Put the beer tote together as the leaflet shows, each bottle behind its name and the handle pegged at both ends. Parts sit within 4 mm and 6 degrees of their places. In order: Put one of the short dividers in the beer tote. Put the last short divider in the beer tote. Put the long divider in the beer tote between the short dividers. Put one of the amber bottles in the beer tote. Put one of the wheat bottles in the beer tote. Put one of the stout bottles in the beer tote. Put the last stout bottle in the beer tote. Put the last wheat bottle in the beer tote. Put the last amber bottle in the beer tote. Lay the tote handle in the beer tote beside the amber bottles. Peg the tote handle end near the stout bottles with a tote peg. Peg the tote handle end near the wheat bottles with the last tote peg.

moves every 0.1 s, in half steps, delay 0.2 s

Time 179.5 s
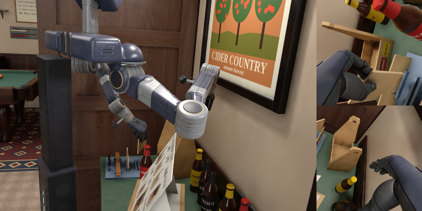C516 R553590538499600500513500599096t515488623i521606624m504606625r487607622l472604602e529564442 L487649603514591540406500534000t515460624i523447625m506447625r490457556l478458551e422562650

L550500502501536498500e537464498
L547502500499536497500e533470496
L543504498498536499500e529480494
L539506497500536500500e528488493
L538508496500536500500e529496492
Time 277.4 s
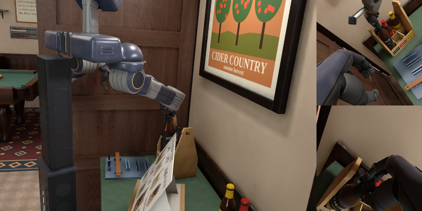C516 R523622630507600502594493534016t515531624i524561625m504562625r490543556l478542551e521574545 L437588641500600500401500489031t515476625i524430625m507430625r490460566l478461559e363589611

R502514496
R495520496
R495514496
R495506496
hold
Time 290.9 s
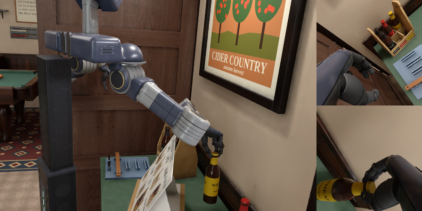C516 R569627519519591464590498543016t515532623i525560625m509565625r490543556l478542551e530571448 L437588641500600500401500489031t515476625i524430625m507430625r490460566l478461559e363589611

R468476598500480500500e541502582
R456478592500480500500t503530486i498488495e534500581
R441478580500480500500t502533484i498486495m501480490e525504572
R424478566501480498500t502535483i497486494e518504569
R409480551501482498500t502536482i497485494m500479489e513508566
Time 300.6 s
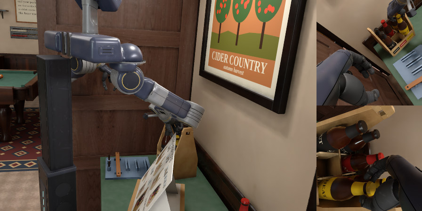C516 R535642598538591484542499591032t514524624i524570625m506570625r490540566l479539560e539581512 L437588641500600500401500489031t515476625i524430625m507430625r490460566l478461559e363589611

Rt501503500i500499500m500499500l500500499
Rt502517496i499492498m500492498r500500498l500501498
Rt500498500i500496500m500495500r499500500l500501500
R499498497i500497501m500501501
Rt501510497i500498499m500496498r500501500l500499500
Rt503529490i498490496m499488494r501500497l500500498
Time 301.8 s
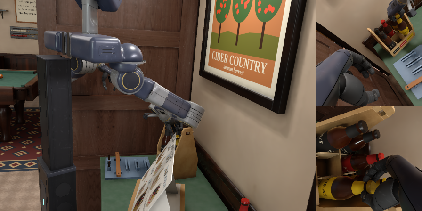C516 R534642597538591484542499591017t516532623i524563624m506565625r490540562l479540556e539581512 L437588641500600500401500489031t515476625i524430625m507430625r490460566l478461559e363589611

R499492497t504537481m498479490l500500498
R499482497t505538480i496481492r500501498l500501498
R499476497t505539480l500501498
Rr499501498
R497490496
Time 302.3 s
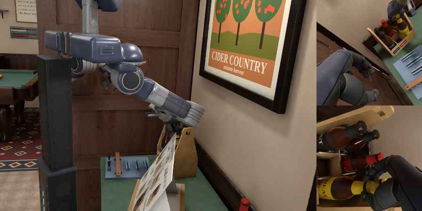C516 R535641598538591484542499591017t516532623i524563625m508565625r491540558l479540553e539581511 L437588641500600500401500489031t515476625i524430625m507430625r490460566l478461559e363589611

hold
Ri497480492r500502499l500501499
R504496502
R512498512
R513502515
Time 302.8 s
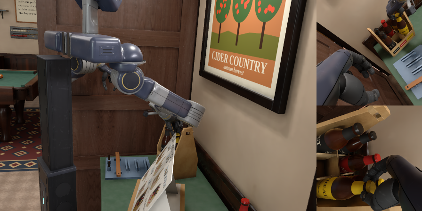C516 R534639598538591484542499591017t516532623i523563625m507565625r490542556l478541551e539580512 L437588641500600500401500489031t515476625i524430625m507430625r490460566l478461559e363589611

R507504508
R502504501
R499508497m498477489e499500502
R498508495
R496502489
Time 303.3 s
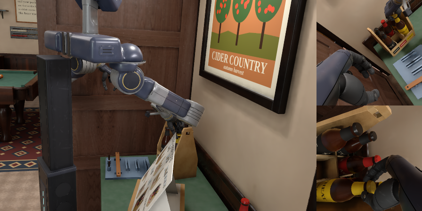C516 R537640600538591483542499591017t514532623i523563625m507565625r490543556l478542551e539580513 L437588641500600500401500489031t515476625i524430625m507430625r490460566l478461559e363589611

R493500481
R493500477t507538480i497483493m493478488
R495502482t507537481i498483493
R498502490
Rt505538480i498481492m500479489
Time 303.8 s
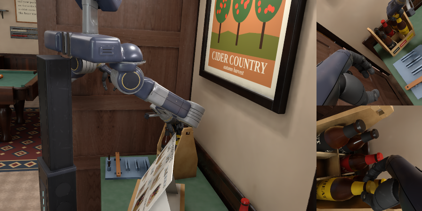C516 R536642598538591484542498591017t515531623i523562625m511565625r490543556l478542551e539581511 L437588641500600500401500489031t515476625i524430625m507430625r490460566l478461559e363589611

hold
hold
Rt502520492i498492497m502488495
Rt501500500i501500500m501500500
Rt501498500i501501500m500501500
Rt500497500i501502500m500502500
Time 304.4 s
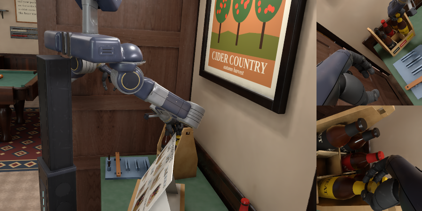C516 R535642597538591484542499591015t516534623i524561624m502566625r490543556l478542551e539581510 L437588641500600500401500489031t515476625i524430625m507430625r490460566l478461559e363589611

Rt500497500i500503500m499503499
Rt500494500i500506500m501504499r500499502l500499501
Rt499494501i499507501m502504499r500497503l501497503
Rt499495501i499507501m503503500r500498506l500499504
Ri499502501m503500500r500499504l500499503
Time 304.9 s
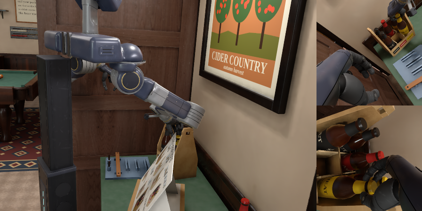C516 R536642597538591484542499591026t516528623i525567624m502571625r490542557l478541551e539582510 L437588641500600500401500489031t515476625i524430625m507430625r490460566l478461559e363589611

Rm502498501l500501504
Rm501497500r500500502l501499504
Rl501499504
Rr500500502
R501498498r500500502
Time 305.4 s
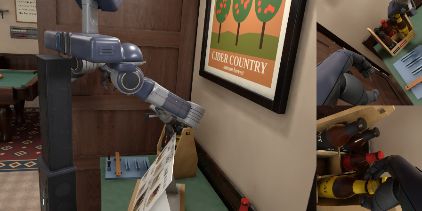C516 R536642597538591484542499591032t515524624i524570625m506571625r490540562l479539558e539582510 L437588641500600500401500489031t515476625i524430625m507430625r490460566l478461559e363589611

R504496502m501499500r500500502
R503496504r500500502
hold
hold
hold
Rt500507500i500492500m500495500
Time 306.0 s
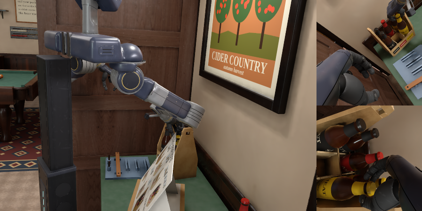C516 R536642598538591484542499591031t515524624i524570625m507569625r490540566l479539559e539581511 L437588641500600500401500489031t515476625i524430625m507430625r490460566l478461559e363589611

Rt500510500i500490500
Ri500495500m500495500
Rt500498500m500499500
Rt501514495i498493497m499491496r500500499l500500499
R501498498t503530487i497484494m499484492r500500497l500500497
Rt505541479i497479491m498478489l501500497
Rm499479490r500500497
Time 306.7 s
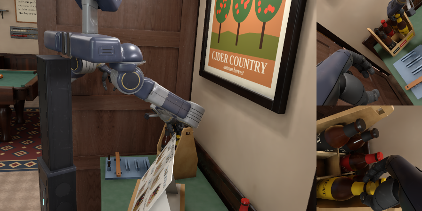C516 R536642598538591484542499591018t515530624i523562625m506565625r490540565l479539559e539581511 L437588641500600500401500489031t515476625i524430625m507430625r490460566l478461559e363589611

Ri497480492m500478489r500500497l501501497
Rt505538480i496482493m501477489
Rr500500497
Rt504538481i494486494m495479490r500500497l500500498
Rt504534484i495488495m496481491l500500498
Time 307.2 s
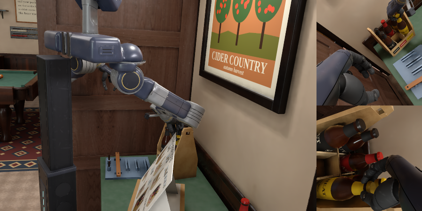C516 R536642598538591484542498591015t516532623i527558624m510565625r490540561l479540554e539581511 L437588641500600500401500489031t515476625i524430625m507430625r490460566l478461559e363589611

R499492497t504529488i496490496m498484493r500501498
R500480496t504527489l500501499
R500476496t503526489i497490496r499501499l500501499
Rt503525490r499501499
R496490498l500501499
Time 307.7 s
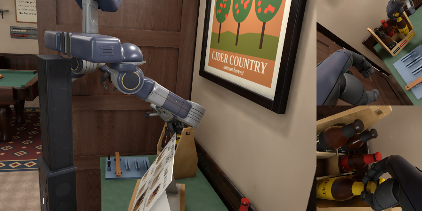C516 R536640597538591484542499591015t516532624i525559624m507565626r491541558l479540552e539581511 L437588641500600500401500489031t515476625i524430625m507430625r490460566l478461559e363589611

Rt503528488i497488496m499482492r500501499
Rt503529487i497487495r500501499
Rt504530486m498481491
R501496498r500501499
R505498509
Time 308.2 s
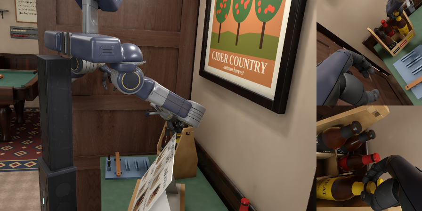C516 R536639598538591484542499591015t516532623i524560625m507565626r490542556l478542551e539580511 L437588641500600500401500489031t515476625i524430625m507430625r490460566l478461559e363589611

R507500519i497486495e497494521
R505502513t503531486m501480490e498494517
R503504504e499498506
R501508498t503529487e497504501
R497510496t503528488i497487495m498480490e496504503
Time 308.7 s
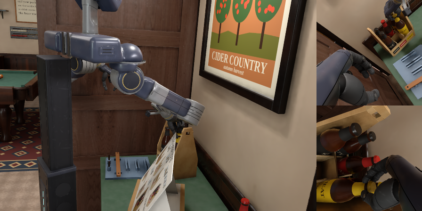C516 R537640601538591483542499591015t516533623i524560625m507566626r490543556l478542551e539580514 L437588641500600500401500489031t515476625i524430625m507430625r490460566l478461559e363589611

R495506491t503527489m497481491
R492502485t504526490i497489496m497482491
R490502480t504525490i497490496
R490502480t504524490
R494500486t504525490
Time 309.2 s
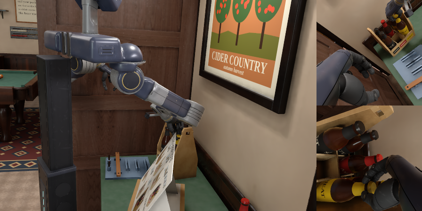C516 R536642599538591484542499591015t514532623i524559625m505565626r490543556l478542551e539580513 L437588641500600500401500489031t515476625i524430625m507430625r490460566l478461559e363589611

R499500493t504529487i497488495m501481490
Rt504532486i497486495m500480490
Rt504532485
R502502496t503526490i498489496m500484493
Rt501509498i500496499m502495498
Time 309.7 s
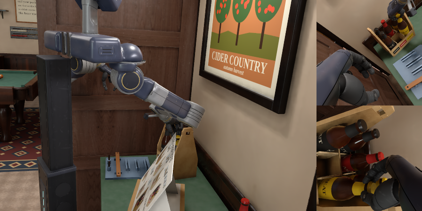C516 R535642597538591484542499591015t515532623i523560625m505565625r490543556l478542551e539581511 L437588641500600500401500489031t515476625i524430625m507430625r490460566l478461559e363589611

Rt500499500i500501500m501501500
Rt500498500i500502500m501502500
Rt500497500i500503500m501503500
Rt500496500i500504500m501504500
Rt500494500i500508500m500505499r500498504l500500503
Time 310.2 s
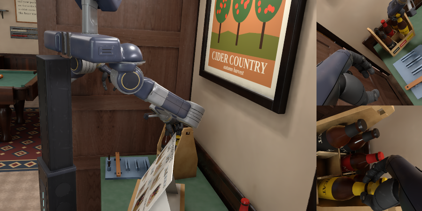C516 R535642597538591484542499591020t515529624i524562625m506567626r490543556l478542551e539581511 L437588641500600500401500489031t515476625i524430625m507430625r490460566l478461559e363589611

Ri500508500m500502499r500499504l500499503
Rt500498500i500507500r500498507l501498506
Ri500502500m500499500l500499504
Ri500499500r500500504l500500503
Rr500500502l500500502
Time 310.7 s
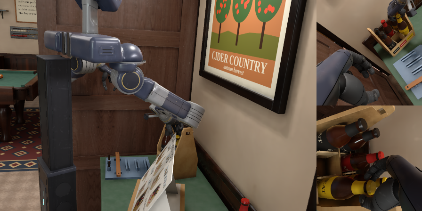C516 R535642597538591484542499591033t515524624i524572625m506571625r490541562l479540556e539581511 L437588641500600500401500489031t515476625i524430625m507430625r490460566l478461559e363589611

Rr500500502
Rr500500502
Rl500500501
Rr500500501
Re509478509
Rl501499501e517456519
R499500497e517450524
Re512460521
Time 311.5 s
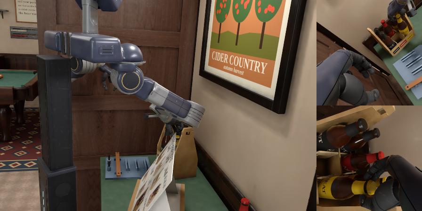C516 R535642597538591484542499591031t515524624i524570625m506570625r490541566l478540559e540580512 L437588641500600500401500489031t515476625i524430625m507430625r490460566l478461559e363589611

hold
hold
hold
R497494496t500497500i500502500m500502500
R488474501t500495500i500505500m500504500
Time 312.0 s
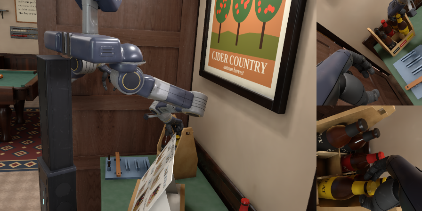C516 R535642597538591484542498591031t515524624i524570625m506570625r490540566l479539560e542572515 L437588641500600500401500489031t515476625i524430625m507430625r490460566l478461559e363589611

R480452504
R474440503e503472517
R475432497500504500500e504470515
R483430476502514501500e505478503
R490434451504524500500e510482489
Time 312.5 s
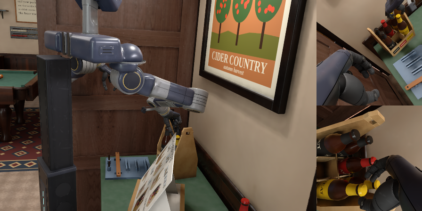C516 R531632598538591484542498591040t515519624i524575625m506574625r490540566l479539560e543568517 L437588641500600500401500489031t515476625i524430625m507430625r490460566l478461559e363589611

R504444431506532501500e513488473
R517458419506536501500e515496460
R526470413506536501500e514500449
R534478410506536501500e513504437
R543488405506536501500e509508427
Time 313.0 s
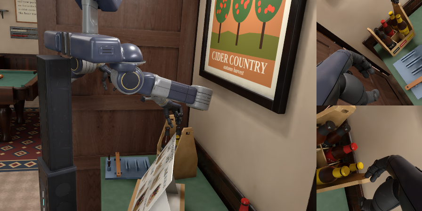C516 R531617582533592480564494577041t515519624i524575625m506574625r490540566l479539560e546564512 L437588641500600500401500489031t515476625i524430625m507430625r490460566l478461559e363589611

R551496404504536500500e508506419
R555500404504536502500e502504412
R556504407506534501500e496502407
R556510407506532501500e488504405
R556512407504532500500e483502405
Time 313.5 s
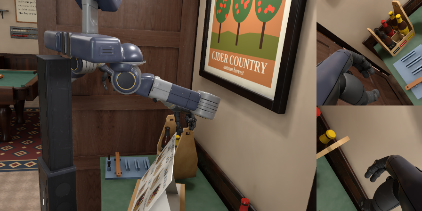C516 R544615557524594476586491551041t515519624i524575625m506574625r490540566l479539560e548565491 L437588641500600500401500489031t515476625i524430625m507430625r490460566l478461559e363589611

R554512406504532500500e477498409
R552512405504532500500e470498410
R549512404506532501500e462498413
R544514404506532501500e458498417
R541514400504532500500e454498425
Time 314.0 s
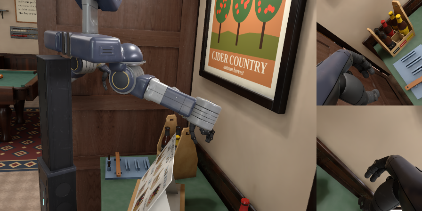C516 R557618534517595475596490525041t515519624i524575625m506574625r490540566l479539560e543565464 L437588641500600500401500489031t515476625i524430625m507430625r490460566l478461559e363589611

R540512399504532500500e450498429
R539512401506534501500e449496435
R539512401506534501500e448496442
R540512399506532501500e449494449
R540512399506532501500e450498456
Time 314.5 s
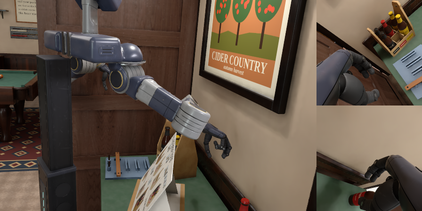C516 R570622505507597477599490490041t515519624i524575625m506574625r490540566l479539560e529565443 L437588641500600500401500489031t515476625i524430625m507430625r490460566l478461559e363589611

R541510402504534500500e458500467
R542512403504534500500e466502475
R542516403507532499500e469504481
R540518408507530499500e474504485
R531520426504524500500
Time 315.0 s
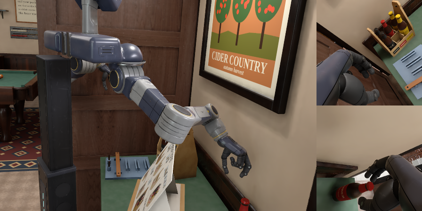C516 R581626477499598481591493459041t515519624i524575625m506574625r490540566l479539560e517564432 L437588641500600500401500489031t515476625i524430625m507430625r490460566l478461559e363589611

R518524449502516501500
R509516473
hold
hold
hold
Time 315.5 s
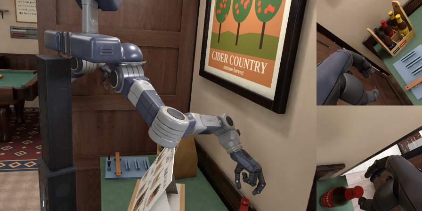C516 R588631463496599485583495445041t515519624i524575625m506574625r490540566l479539560e512566430 L437588641500600500401500489031t515476625i524430625m507430625r490460566l478461559e363589611

hold
hold
R496498503
hold
hold
hold
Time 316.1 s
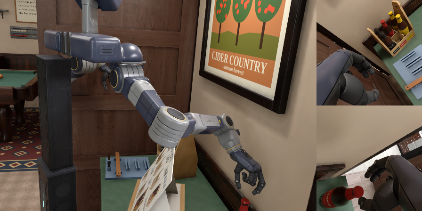C516 R588631463497599485584494445041t515519624i524575625m506574625r490540566l479539560e513566430 L437588641500600500401500489031t515476625i524430625m507430625r490460566l478461559e363588611

R495516496
R495534493500502500500
R497540492e498516504
R499538493e498512504
R496534494e496512503
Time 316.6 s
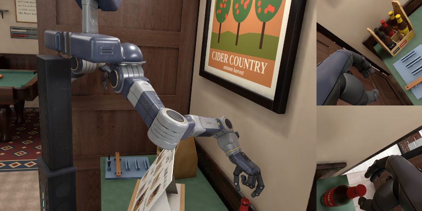C516 R587635463496599485583495445041t515519624i524575625m506574625r490540566l479539560e512568431 L437588641500600500401500489031t515476625i524430625m507430625r490460566l478461559e363589611

R496528494
R497516496
hold
hold
Rt500504500i500497500m500496500
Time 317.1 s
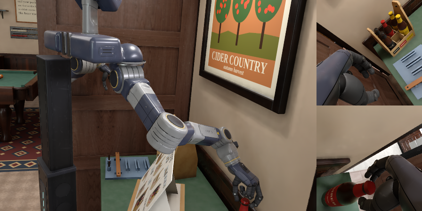C516 R587643462496599485583495445041t515519624i524575625m506574625r490540566l479539560e512572432 L437588641500600500401500489031t515476625i524430625m507430625r490460566l478461559e363589611

Rt500512500i500489500m500489500
Rm500489500
Rt500510500i500489500m500490500
Rt500504499i499500500m500498499r500500499l500500499
Rt502520492i498494497m499490494r500500497l500500498
Rt504535483i498486494m499483490l501500497
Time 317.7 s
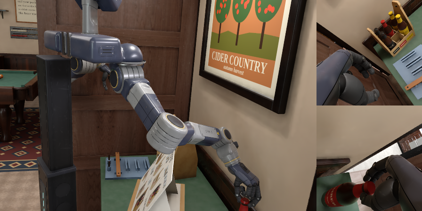C516 R587643462496599485583494445021t515529624i524564625m507566626r490540566l479539560e512572432 L437588641500600500401500489031t515476625i524430625m507430625r490460566l478461559e363589611

R498498499t504536482i498483493m499480490r500500497
Rt503530486i498484494r500500497l501501497
Rt501524491i498487496m499482493r500500497
Rt501524490r500500497l500500498
Ri498488496r500500497l500500498
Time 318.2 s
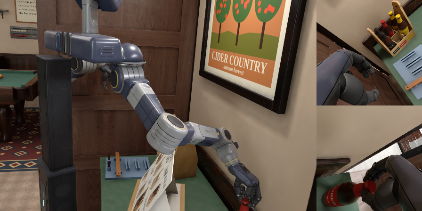C516 R587644462496599485583494445016t516533623i523562624m507566625r490540562l479539556e512572432 L437588641500600500401500489031t515476625i524430625m507430625r490460566l478461559e363589611

hold
Rr500501497l500501498
hold
hold
R496496498r499501499l500501499
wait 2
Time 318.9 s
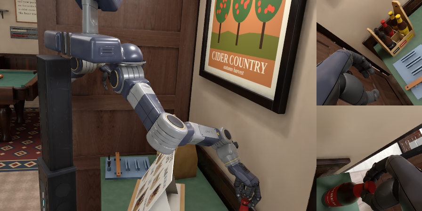C516 R587644462496599485583494445017t516532623i523562624m506565625r491541557l479540552e512572432 L437588641500600500401500489031t515476625i524430625m507430625r490460566l478461559e363589611

R498496499r500501499l500501499
hold
R498494499
R498490499
R497482501t500525490i499489496r500501500
R497474501t501529487i499487495m499480491
R493472505500498500500t501533484i498485494m499478489
R487470518500494500500t503537481i497483493m499476487
